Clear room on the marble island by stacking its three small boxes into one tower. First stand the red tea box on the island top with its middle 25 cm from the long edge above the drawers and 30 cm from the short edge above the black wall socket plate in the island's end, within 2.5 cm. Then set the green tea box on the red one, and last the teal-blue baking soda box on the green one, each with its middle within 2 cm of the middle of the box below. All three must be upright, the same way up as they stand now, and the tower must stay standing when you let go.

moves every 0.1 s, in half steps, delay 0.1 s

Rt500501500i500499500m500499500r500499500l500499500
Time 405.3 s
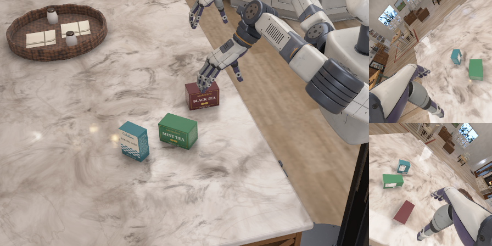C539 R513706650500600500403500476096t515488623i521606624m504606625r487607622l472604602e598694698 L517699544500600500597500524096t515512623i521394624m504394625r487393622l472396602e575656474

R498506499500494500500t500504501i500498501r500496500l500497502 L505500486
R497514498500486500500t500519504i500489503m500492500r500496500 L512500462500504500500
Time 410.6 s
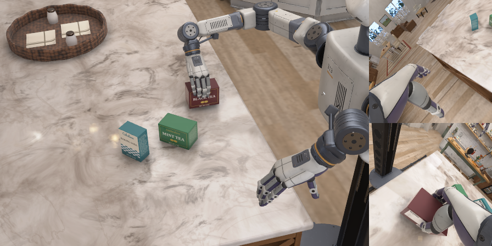C539 R505771641500600500531500405063t516508625i520586625m503585625r487584621l472583609e570722690 L549705440500600500600500494096t515512623i521394624m504394625r487393622l472396602e641700421

R500440500l500498500e497486500
R500462500e497488500
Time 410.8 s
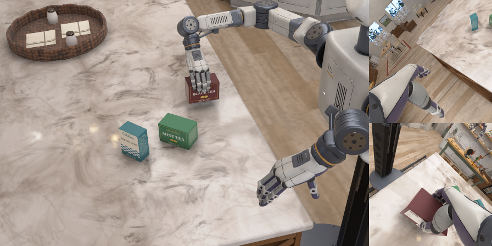C539 R505764641500600500531500405063t516508625i520586625m503585625r488584621l472582609e570721691 L550705440500600500600500494096t515512623i521394624m504394625r487393622l472396602e641700421

Re497490500
hold
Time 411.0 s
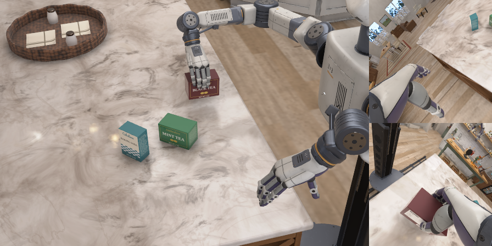C539 R505761641500600500531500405063t516508625i520586625m503585625r488583622l472582609e569720691 L550705440500600500600500494096t515512623i521394624m504394625r487393622l472396602e641700421

Rt499536492m501489498r500495500
R500500500
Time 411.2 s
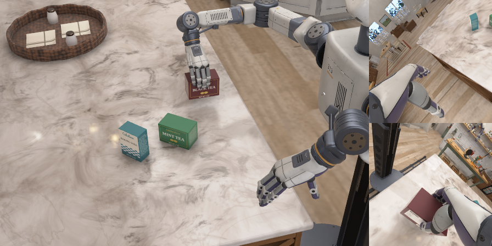C539 R505761641500600500531500405063t516508625i520586625m503585625r488583622l472582609e569719691 L549705440500600500600500494096t515512623i521394624m504394625r487393622l472396602e641700421

R501496498
R500476493
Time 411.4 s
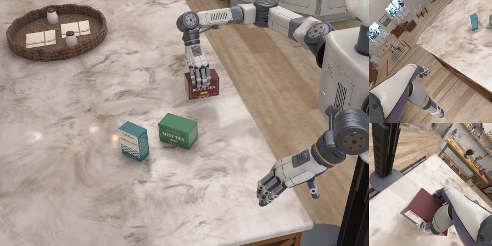C539 R505761641500600500531500405063t516508624i520586625m504585625r487583622l472582609e569719691 L550705440500600500600500494096t515512623i521394624m504394625r487393622l472396602e641700421

R499454484500502500500t499534494i500481498m501490498l500499500
R499438460500510500500t499532495i500482498m501490499
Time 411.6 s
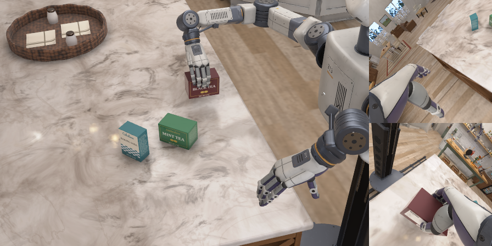C539 R505759641500600500531500405063t516508624i520586625m504585625r487583622l472582609e569719691 L550705440500600500600500494096t515512623i521394624m504394625r487393622l472396602e641700421

R501438432500516500500t498530496m501491499
R501450405500522500500t499529496i500484499r501496500
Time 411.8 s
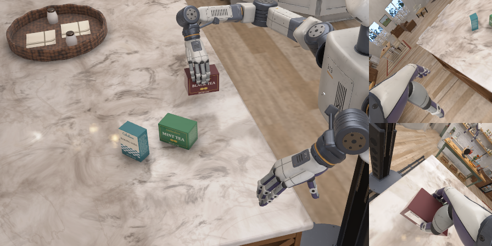C539 R505753637500600500528500404063t515507624i521586625m504585625r487583622l472582609e568719690 L549705440500600500600500494096t515512623i521394624m504394625r487393622l472396602e641700421

R499466390500524500500t499528496i500485499m500492499
R498480384500526500500t500531496i500485499
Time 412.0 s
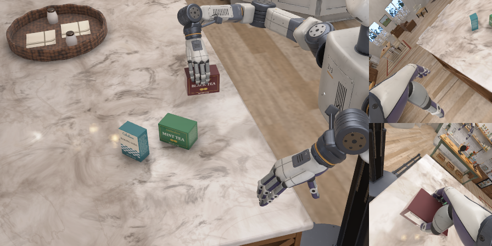C539 R505748627500600500520500402063t514507624i521585625m504584625r488583622l472582609e566719689 L550705440500600500600500494096t515512623i521394624m504394625r487393622l472396602e641700421

R500486382500528500500t500534494i500483498m500491498
R500490382500528500500t500536493i500482498r500495499
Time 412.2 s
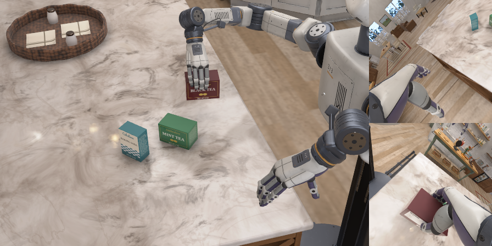C539 R505747616500600501512501401063t514507624i521585625m504585625r488584622l472582609e562721686 L550705440500600500600500494096t515512623i521394624m504394625r487393622l472396602e641700421

R501490381497528500500i500481498m501490498
R499490380497528500500t501536493
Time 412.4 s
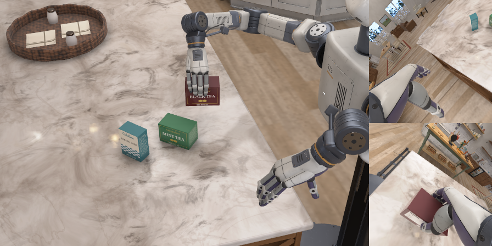C539 R505746605500600501502501400063t514507624i521585625m504584625r488583622l472582609e558723683 L550705440500600500600500494096t515512623i521394624m504394625r487393622l472396602e641700421

R501488381499528502500
R499488380500528500500t501535494i499482498m500491499e437504436
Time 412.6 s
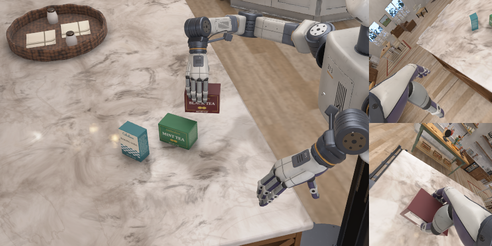C539 R505745593500600500493500400063t514507624i522585625m504584625r488583621l473582609e553724679 L550705440500600500600500494096t515512623i521394624m504394625r487393622l472396602e641700421

R500488382500528500500t501533495i499483499
R501490381500528500500t501532495i499484499
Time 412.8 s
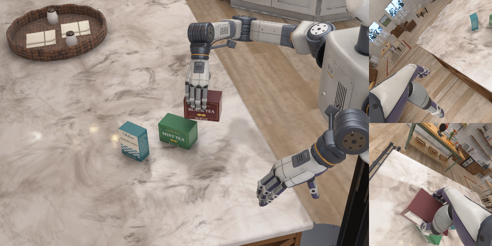C539 R505744582500600500484500401063t514507624i521585625m504585625r488583621l473582609e547725673 L549705440500600500600500494096t515512623i521394624m504394625r487393622l472396602e641700421

R501492381499528502500t500530496m500492499r500496500
R501498381499528502500i500484499
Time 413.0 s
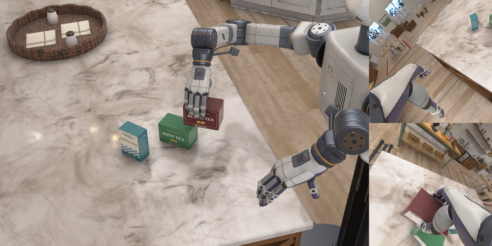C539 R505743570500600501475501403063t515507624i521585625m504585625r487583621l472582609e541725665 L550705440500600500600500494096t515512623i521394624m504394625r487393622l472396602e641700421

R500510385499526502500
R500540402500522500500t501532495m501491499
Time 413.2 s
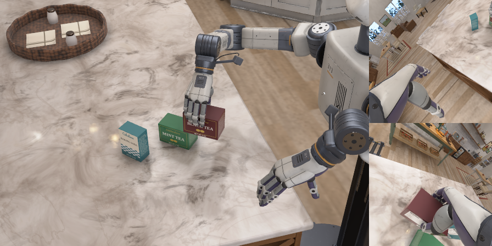C539 R505743559500600500466500406063t515507624i521585625m504585625r487584621l472582609e535726657 L550705440500600500600500494096t515512623i521394624m504394625r487393622l472396602e641700421

R500570424500518500500t501534494i500482498
R500596458t501536494i500481498m500490499r501495500
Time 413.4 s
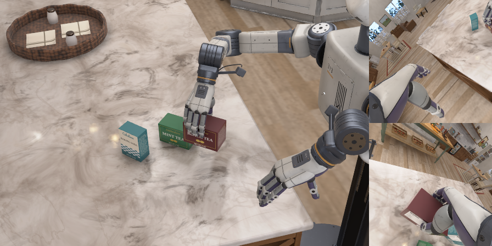C539 R505747550500600501460501408063t515507624i521585625m504585625r487584621l472582609e531727649 L550705440500600500600500494096t515512623i521394624m504394625r487393622l472396602e641700421

R499602484
R500596500e518540515
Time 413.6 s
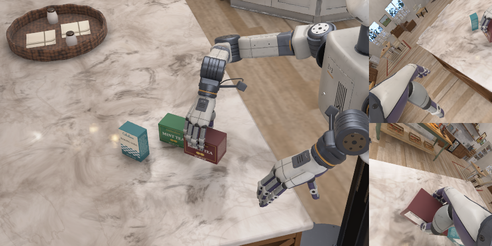C539 R505756546500600501457501410063t515507624i521585625m504584625r488584622l472582609e531731645 L550705440500600500600500494096t515512623i521394624m504394625r487393622l472396602e641700421

R500580503
R500560503
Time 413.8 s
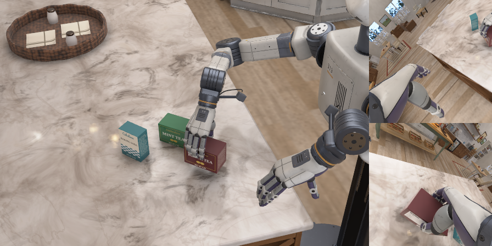C539 R505765546500600500457500410063t515507624i521585625m504584626r488583622l472582609e532735646 L549705440500600500600500494096t515512623i521394624m504394625r487393622l472396602e641700421

R502542501
R500526500
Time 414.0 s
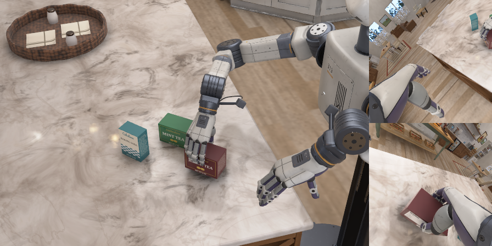C539 R505771546500600500457501410063t515507624i521585625m504584626r488583622l472582609e534738647 L550705440500600500600500494096t515512623i521394624m504394625r487393622l472396602e641700422

R500520500t501534494i499482498
hold
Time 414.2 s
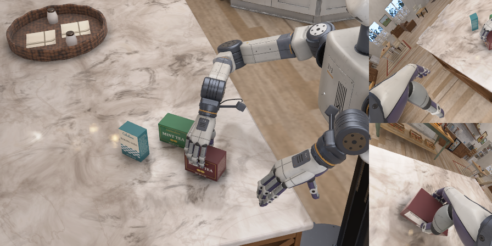C539 R505773546500600500457500410063t515507624i521585625m504584626r488583622l472582609e534739647 L550705440500600500600500494096t515512623i521394624m504394625r487393622l472396602e641700421

hold
R500500500500502500500
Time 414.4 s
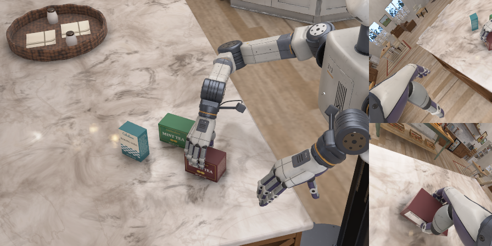C539 R505774546500600500457500410063t515507624i521585625m504584626r488583622l472582609e535740647 L550705440500600500600500494096t515512623i521394624m504394625r487393622l472396602e641700421

hold
hold
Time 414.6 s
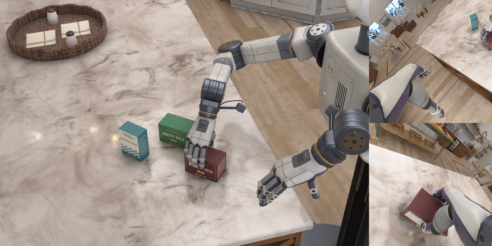C539 R505774546500600500457500410063t515507624i521585625m504584626r488583622l472582609e535740647 L550705440500600500600500494096t515512623i521394624m504394625r487393622l472396602e641700421

hold
Rt500517499i500491500m500496500r500498500l500499500
Rt500499500i500499500m500499500r500499500l500500499
R500498500t500498500i500502500m500502500r500502500l500502500
Rt500497500i500504500m500504500r500505500l500504500
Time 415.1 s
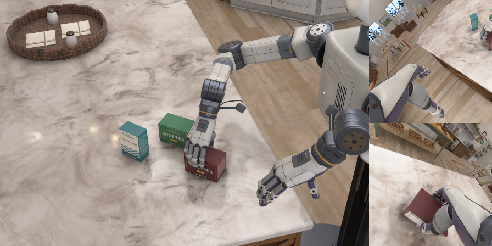C539 R505774546500600500457500410066t515504624i521586625m504585626r488584622l472582608e535740647 L550705440500600500600500494096t515512623i521394624m504394625r487393622l472396602e641700421

Rt500492500i500510500m500511500r500511500l500512499
R500500500t500485499i500514500m500516500r500517500l500516496
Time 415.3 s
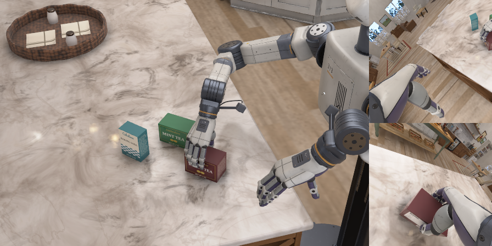C539 R505774546500600500456500410071t515502624i521589626m504588626r488587622l472586608e535740647 L550705440500600500600500494096t515512623i521394624m504394625r487393622l472396602e641700421

Rt500489499l500511496
Rt500496500l500506497
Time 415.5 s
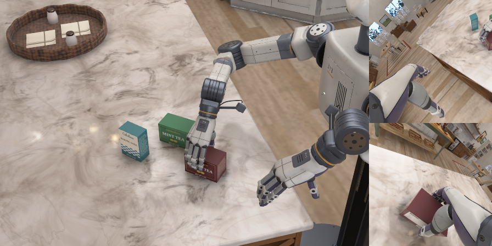C539 R505774546500600500456500410093t515492624i521600626m504599626r488599622l472598606e535740647 L550705440500600500600500494096t515512623i521394624m504394625r487393622l472396602e641700421

R500500500m500501500
R500482500
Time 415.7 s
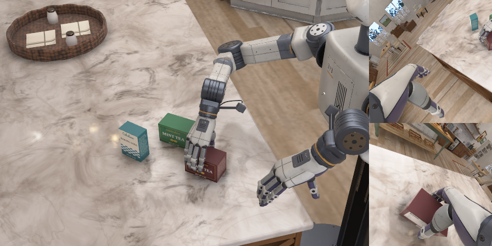C539 R505774546500600500456500410096t515490624i521602625m504602626r488602622l472601604e535740647 L550705440500600500600500494096t515512623i521394624m504394625r487393622l472396602e641700421

R500458500t500501500
R497428505
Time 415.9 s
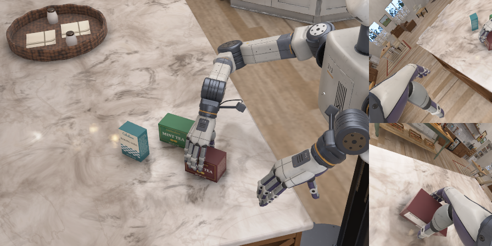C539 R505772546500600500456500410096t515491624i521602625m504602626r488602622l472601604e534740647 L550705440500600500600500494096t515512623i521394624m504394625r487393622l472396602e641700421

R495410511
R479414537500498500500
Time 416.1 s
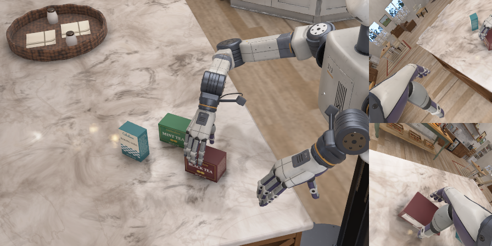C539 R505765546500600500456500410095t515492624i521602625m504602626r488603622l472601604e533737647 L550705440500600500600500494096t515512623i521394624m504394625r487393622l472396602e641700421

R463434567
R449466594
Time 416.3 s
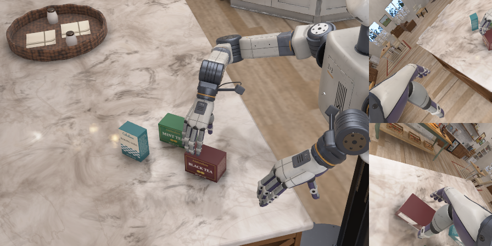C539 R503757550500600500457500410095t515492624i521602625m504602626r488603622l472601604e532733648 L550705440500600500600500494096t515512623i521394624m504394625r487393622l472396602e641700421

R445490603
R442508606500498500500
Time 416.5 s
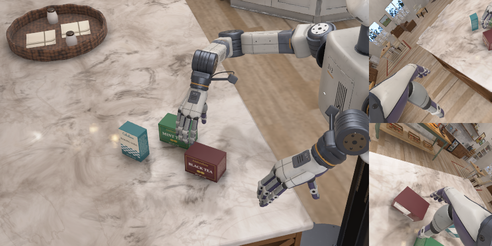C539 R498754559500600500457500410095t515492624i521602625m504602626r488603622l472601604e534730653 L550705440500600500600500494096t515512623i521394624m504394625r487393622l472396602e641700421

R442516606e536490560
R445522599500498500500
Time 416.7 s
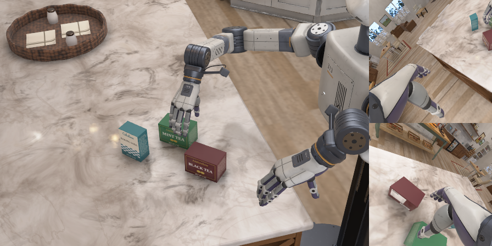C539 R492755569500600500458500409095t515492624i521602625m504602626r488603622l472601604e538730659 L550705440500600500600500494096t515512623i521394624m504394625r487393622l472396602e641700421

R451526588
R463530567
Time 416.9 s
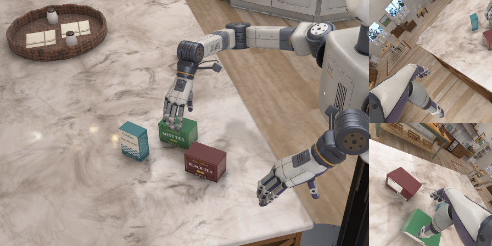C539 R487757579500600500459500409095t515492624i521602625m504602626r488603622l472601604e541729665 L550705440500600500600500494096t515512623i521394624m504394625r487393622l472396602e641700421

R475532546
R488526524
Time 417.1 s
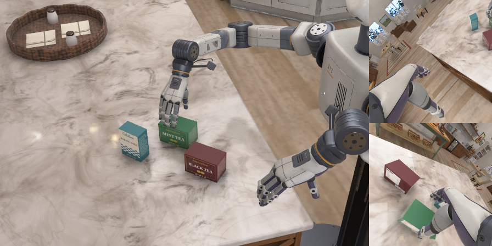C539 R484760585500600500459500409095t515492624i521602625m504602626r488603622l472601604e543729668 L550705440500600500600500494096t515512623i521394624m504394625r487393622l472396602e641700421

R496514509
hold
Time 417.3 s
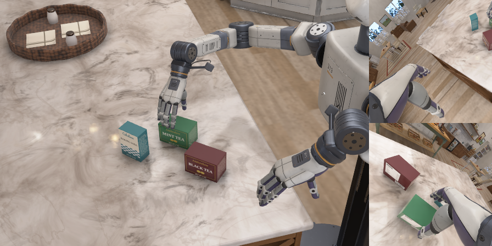C539 R483762587500600500459500409095t515492624i521602625m504602626r488603622l472601604e545730669 L550705440500600500600500494096t515512623i521394624m504394625r487393622l472396602e641700421

hold
hold
R500530500500498500500t500503500i500497500m500501499r500496500l500498501
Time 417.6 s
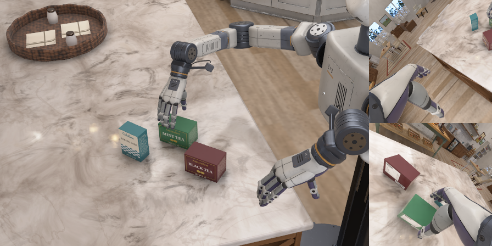C539 R483762587500600500459500409095t515492624i521602625m504602626r488603622l472601604e545730669 L550705440500600500600500494096t515512623i521394624m504394625r487393622l472396602e641700421

R500556500t500511502i500496501m501499500
R500568500t500503501i500498500m500496500l500500501
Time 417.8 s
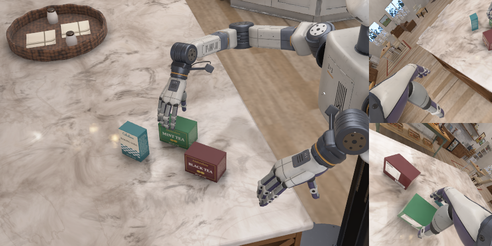C539 R483765587500600500459500409092t515494624i521599626m504602625r488600622l472600604e545731669 L550705440500600500600500494096t515512623i521394624m504394625r487393622l472396602e641700421

R500552500t500510501i500496500m500497500l500499501
R500528500t500497499i500500499m500498499
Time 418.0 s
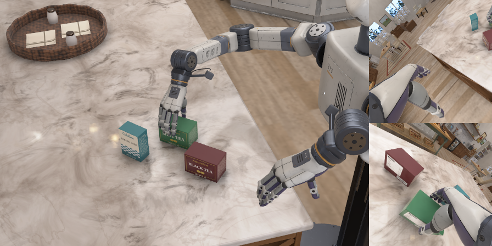C539 R483771587500600500459500409086t515498625i521598626m504600626r488599622l472600604e546733669 L550705440500600500600500494096t515512623i521394624m504394625r487393622l472396602e641700421

Rt500506500i500498500m500499500
R500500500t500494499i500502500
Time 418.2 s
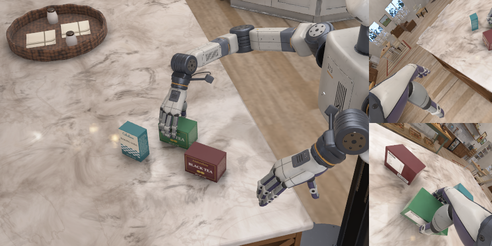C539 R483774587500600500459500409083t515500625i521597625m504599625r488599622l472599605e546735669 L549705440500600500600500494096t515512623i521394624m504394625r487393622l472396602e641700421

hold
hold
Rt500511500i500489500m500488500r500489500l500492503
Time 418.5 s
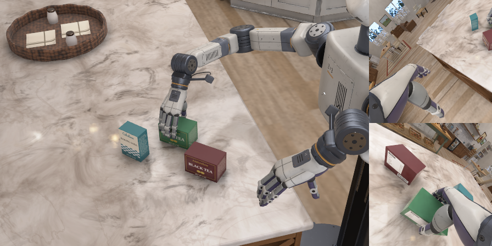C539 R483774587500600500459500409086t515497625i521598626m504598625r488599622l472599605e546735669 L550705440500600500600500494096t515512623i521394624m504394625r487393622l472396602e641700421

Rt500512500
Rt500510500i500490500m500488500r500489500l500493503
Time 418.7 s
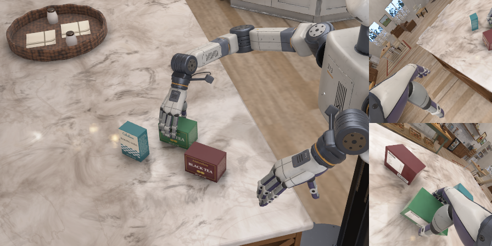C539 R483774587500600500459500409082t515498625i521595626m504595626r488596622l472597606e546735669 L550705440500600500600500494096t515512623i521394624m504394625r487393622l472396602e641700421

Ri500503500m500495500r500496500l500491501
Rt500505500i500499500m500499500r500496500l500494501
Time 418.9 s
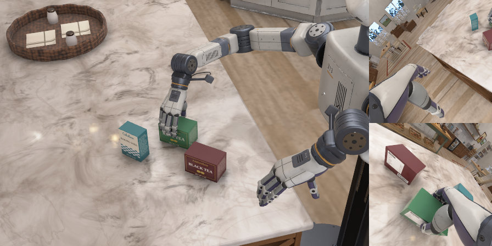C539 R483774587500600500459500409068t515505625i521588626m504587626r488588622l472591608e546735669 L550705440500600500600500494096t515512623i521394624m504394625r487393622l472396602e641700421

Rt501520499i500491500m500496499
Rt502533495i500483499m500492498l500501500
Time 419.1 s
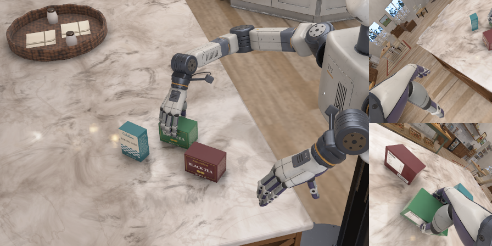C539 R483774587500600500459500409068t515505625i521590626m504587626r488586622l473585609e546735669 L550705440500600500600500494096t515512623i521394624m504394625r487393622l472396602e641700421

Rt502536494i500482499m500490498r500495499
R500488500t501536493i500479498m501487498l500498500
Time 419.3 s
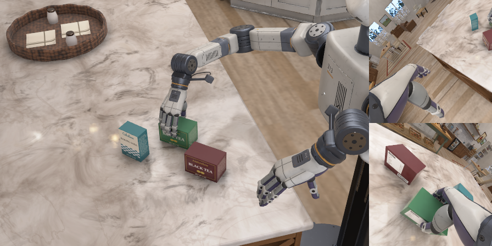C539 R483774587500600500459500409064t516509625i521588626m504587625r488586622l472585609e546735669 L550705440500600500600500494096t515512623i521394624m504394625r487393622l472396602e641700421

R500470500r500494500l500497500
R500448500
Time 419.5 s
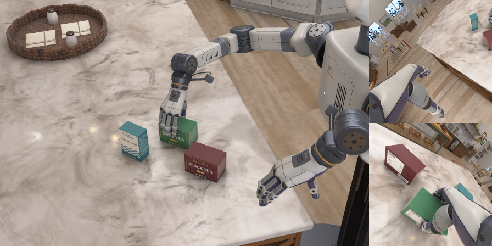C539 R483774587500600500459500409063t516509625i521588626m504586625r488585621l473585609e546735669 L549705440500600500600500494096t515512623i521394624m504394625r487393622l472396602e641700421

R500432500t501536492
R500440500
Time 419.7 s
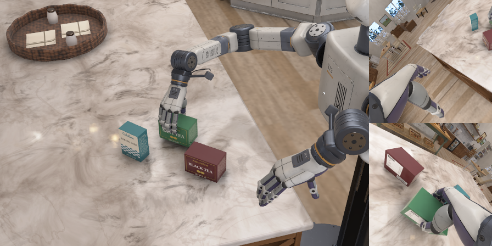C539 R483769587500600500459500409062t516509625i521587626m504586625r488584622l473583609e546733669 L549705440500600500600500494096t515512623i521394624m504394625r487393622l472396602e641700421

R500464500
Rt500534493r500495499l500498500
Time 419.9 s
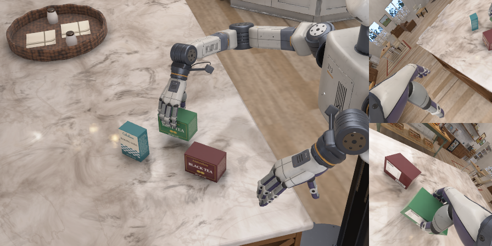C539 R483763587500600500459500409062t516510625i521587626m504586625r488584622l473583609e545731669 L550705440500600500600500494096t515512623i521394624m504394625r487393622l472396602e641700421

R500498500t499532494i499482499
Rt499529495i499483499m500489499
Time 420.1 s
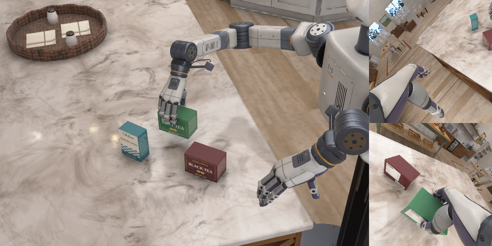C539 R483761587500600500459500409061t516510625i521587626m504586625r488584622l473583609e545731669 L550705440500600500600500494096t515512623i521394624m504394625r487393622l472396602e641700421

R500496500t499526496i500485499m500491499
R501478498t498525496i500486499e496486499
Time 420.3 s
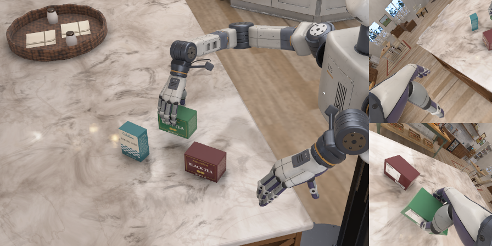C539 R483761587500600500459500409061t516510625i521587626m504585625r487584621l473582609e545731669 L549705440500600500600500494096t515512623i521394624m504394625r487393622l472396602e641700421

R502454497t498524496i500487499l501500500e493478500
R508430486t498526496i500486499e484472491
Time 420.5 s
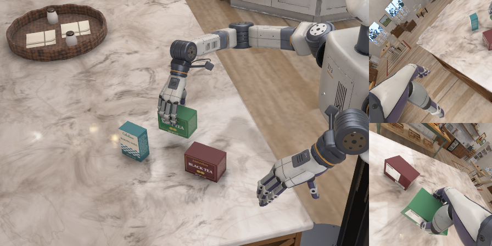C539 R483760587500600500459500409062t516509625i521586625m504585625r487584621l473582609e544730669 L549705440500600500600500494096t515512623i521394624m504394625r487393622l472396602e641700421

R517422468t499528496i500486499e478474482
R530428440t500530495i500485499l500498500
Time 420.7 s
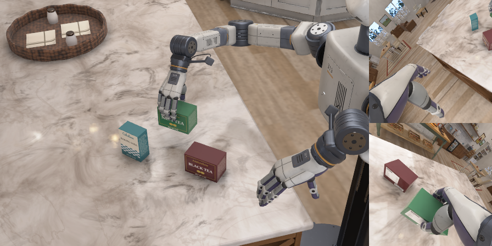C539 R483754586500600500459500409062t515509624i521586625m504585625r487584621l473583609e543727668 L550705440500600500600500494096t515512623i521394624m504394625r487393622l472396602e641700421

R541448421
R548470407m500491499l500499500
